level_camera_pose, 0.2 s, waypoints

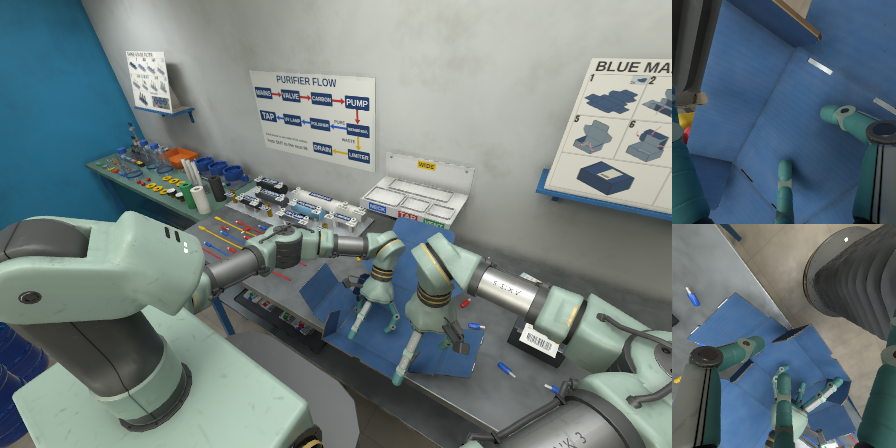R 145 598 368, 1 100 0, -98 1 20, 105, tips 0 -34 147, 98 56 127, -30 17 146. L 38 756 522, -26 87 -41, -48 26 84, 129, tips 0 53 143, 98 -56 127, -46 -25 145. Base. Camera 784, -5 59 80, 100 8 0
R536649342501600500402501520105t500500500i500500500m500500500 L509689380474587459452526584129t500500500i500500500m500500500 B500500500

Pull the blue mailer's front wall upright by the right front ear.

R534654343500600500402500520104i499500501 L508692381473587458452525584142t500513500m483499500
